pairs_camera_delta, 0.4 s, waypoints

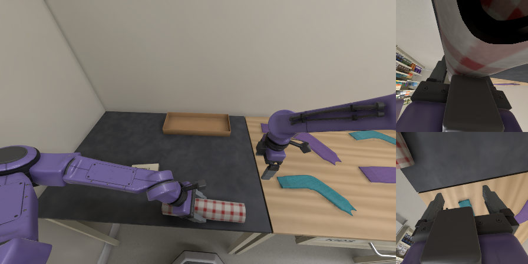R 247 124 575, 0 70 72, 8 -72 69, 94. L 13 274 539, 57 60 56, 7 -72 70, 62. Base. Head 4 46. Camera 616, 0 -69 -72

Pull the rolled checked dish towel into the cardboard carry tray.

R: position x=+0 y=+0 z=+0 | L: position x=-1 y=-46 z=-47 rotation rx=+0.2 ry=+0.2 rz=-0.1 grip=-10 | base forward=+0 left=+0 turn_left=+0.0
